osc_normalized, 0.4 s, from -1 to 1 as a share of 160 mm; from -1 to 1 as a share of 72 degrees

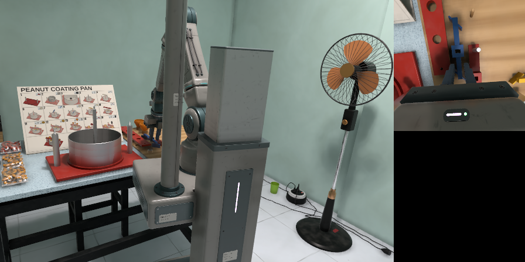R 483 70 49, 25 6 -97, 22 -98 0, 22. Base. Camera -785 360 489, 89 -36 -29, -35 -93 7

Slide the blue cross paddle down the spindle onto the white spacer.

[-0.001, 0.001, -0.042, 0.000, 0.000, 0.000, 0.60, 0.000, 0.000, 0.000]
